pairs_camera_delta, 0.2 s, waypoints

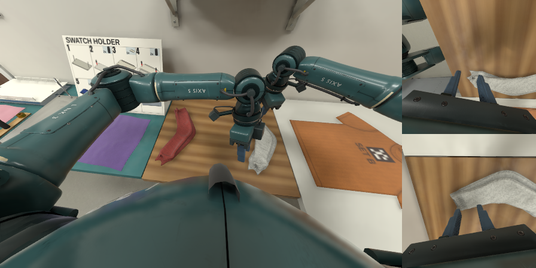R 229 -92 541, -3 49 87, 15 87 -48, 37. L 134 58 418, 15 78 61, 53 -59 62, 38. Base. Camera 1282, 0 -62 -78

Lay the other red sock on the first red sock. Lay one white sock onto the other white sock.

R: position x=+3 y=+28 z=-31 rotation rx=-2.0 ry=+4.3 rz=+6.2 grip=+1 | L: position x=-52 y=-5 z=-2 rotation rx=+2.5 ry=-1.6 rz=+1.2 | base forward=+0 left=+0 turn_left=+0.0
